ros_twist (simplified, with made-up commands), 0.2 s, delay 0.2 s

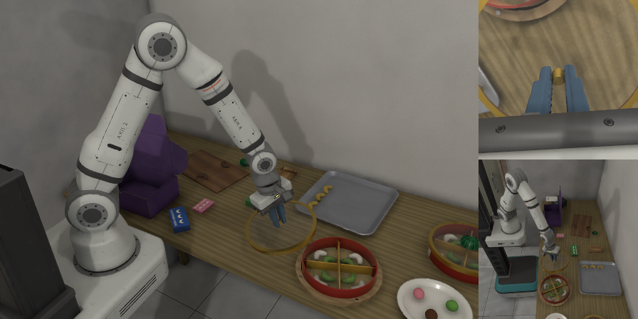R 390 -324 109, 17 -16 -97, -88 42 -22, 13. Base. Camera -420 -696 835, 74 45 -51, 50 -87 -4

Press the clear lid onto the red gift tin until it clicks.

twist: {linear: {x: -0.017, y: -0.256, z: -0.014}, angular: {x: 0.06, y: 0.15, z: 0.00}}
gripper: {position: 0.008}
cmd_vel: {linear: {x: 0.000, y: 0.000}, angular: {z: 0.00}}
